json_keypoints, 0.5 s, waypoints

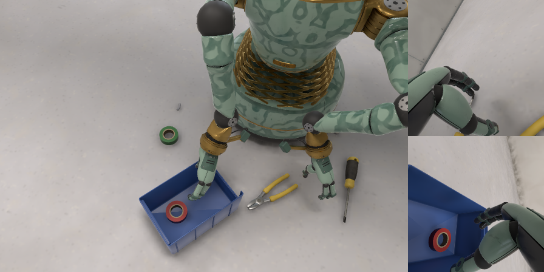R 455 -134 164, 5 -39 -92, 98 19 -3, 73, tips 13 -3 105, 18 82 105, 3 82 106. L 341 167 106, 1 -1 -100, -65 -76 0, 57, tips 13 -4 104, 18 -74 105, 3 -73 105. Camera 764 -18 944, -49 -15 -86, -32 95 1
{"right": {"points": [448.9, -87.5, 274.7, 409.6, -142.8, 165.4, 500.3, -124.8, 162.9], "thumb": [12.7, -3.2, 104.7], "index": [17.9, 81.8, 105.4], "middle": [3.1, 82.0, 105.6]}, "left": {"points": [340.1, 168.2, 226.4, 316.4, 137.4, 106.6, 366.1, 195.8, 106.3], "thumb": [12.5, -4.3, 104.5], "index": [17.6, -73.6, 105.1], "middle": [3.1, -73.5, 105.3]}}

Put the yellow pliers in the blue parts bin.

{"right": {"points": [360.8, -43.1, 283.9, 332.2, -91.6, 168.2, 413.6, -46.6, 166.6], "thumb": [12.3, -3.2, 104.7], "index": [18.0, 81.9, 105.4], "middle": [3.1, 82.9, 105.5]}, "left": {"points": [338.5, 195.7, 239.5, 314.5, 165.8, 119.6, 364.1, 223.8, 119.5], "thumb": [12.7, -4.6, 104.5], "index": [17.5, -73.8, 105.1], "middle": [3.1, -73.3, 105.3]}}
